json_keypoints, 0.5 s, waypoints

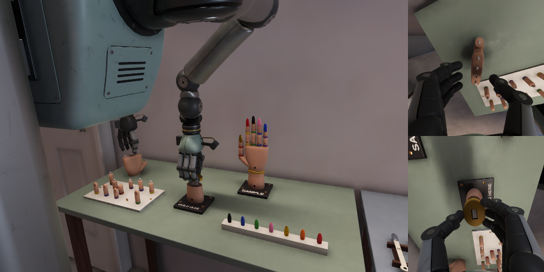R 451 -1 109, -2 1 -100, -100 2 2, 37, tips 0 -31 144, 23 17 146, 0 24 146, -23 19 146. L 573 374 127, 1 3 -100, -42 -91 -3, 51, tips 0 35 145, 23 -34 146, 0 -34 147, -23 -33 147. Base. Camera -251 -394 473, 86 43 -27, 43 -90 -5
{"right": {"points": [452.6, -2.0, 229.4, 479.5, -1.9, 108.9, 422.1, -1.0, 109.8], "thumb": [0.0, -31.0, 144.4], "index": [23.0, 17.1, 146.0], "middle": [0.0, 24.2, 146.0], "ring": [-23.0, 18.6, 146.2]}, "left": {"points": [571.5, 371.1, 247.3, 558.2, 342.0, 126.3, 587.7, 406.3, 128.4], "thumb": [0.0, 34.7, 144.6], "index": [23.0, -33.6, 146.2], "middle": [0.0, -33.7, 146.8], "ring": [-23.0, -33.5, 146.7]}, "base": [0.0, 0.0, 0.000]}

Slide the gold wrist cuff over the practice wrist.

{"right": {"points": [453.2, -2.2, 218.3, 472.3, -2.0, 97.9, 429.8, -1.3, 98.7], "thumb": [0.0, 7.1, 127.4], "index": [23.0, -2.9, 138.0], "middle": [0.0, 3.2, 138.0], "ring": [-23.0, -3.4, 137.2]}, "left": {"points": [572.2, 371.0, 247.0, 558.8, 342.0, 126.0, 588.3, 406.1, 128.0], "thumb": [0.0, 35.1, 144.7], "index": [23.0, -33.9, 146.3], "middle": [0.0, -33.0, 146.1], "ring": [-23.0, -34.0, 145.9]}}
